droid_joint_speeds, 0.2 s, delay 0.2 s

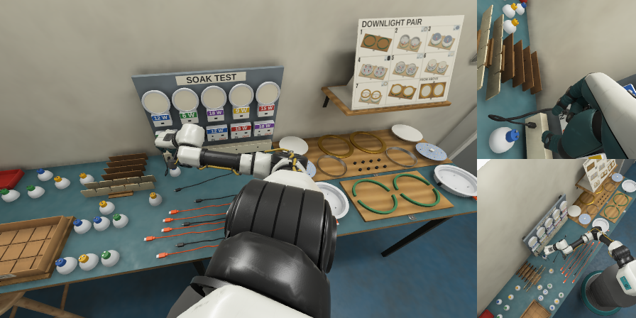R joints -7 54 102 24 -40 16, 483 -511 171, 29 -28 -92, 96 8 28, 13, tips 15 27 124, 15 68 125, 6 43 73, -10 41 66, -21 39 60. Torso joints 438. Base. Head -69 46. Camera 19 -82 722, 24 -65 -72, -94 -35 0

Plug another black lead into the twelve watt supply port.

[-0.28, 0.17, -0.05, 0.03, 0.28, 0.85, 0.87, 0.000, 0.000, 0.000, 0.000, 0.000, 0.000, 0.000, 0.000, 0.000, 0.000, 0.000, 0.000, 0.000, 0.000, 0.000, 0.000, 0.000, 0.000, 0.00, 0.00, 0.00]
